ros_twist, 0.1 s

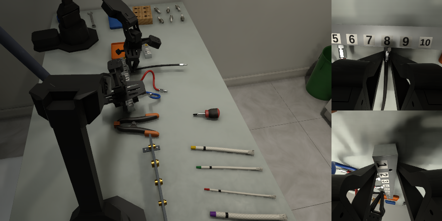R 212 -41 22, 22 38 -90, -98 13 -18, 30. L 265 126 29, -7 -7 -99, 15 99 -8, 10. Camera 151 -651 672, 20 62 -76, 95 -32 0

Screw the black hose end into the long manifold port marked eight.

right_twist: {linear: {x: 0.000, y: 0.000, z: 0.000}, angular: {x: 0.00, y: 0.00, z: 0.00}}
right_gripper: {position: 0.026}
left_twist: {linear: {x: 0.001, y: 0.006, z: -0.001}, angular: {x: -1.16, y: 0.11, z: -0.25}}
left_gripper: {position: 0.006}
